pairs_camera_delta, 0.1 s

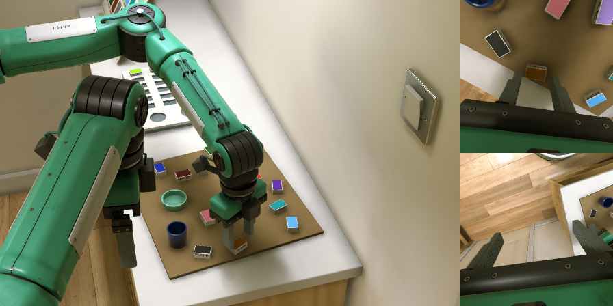R -144 107 911, 1 79 62, -13 -61 78, 110. L 18 165 1288, 1 78 62, 72 -44 54, 45. Camera 974, -1 -79 -62

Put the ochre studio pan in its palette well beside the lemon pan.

R: position x=+0 y=+0 z=+0 rotation rx=+0.0 ry=+0.0 rz=-0.1 | L: position x=-1 y=+2 z=+2 rotation rx=-0.3 ry=+0.6 rz=+0.1
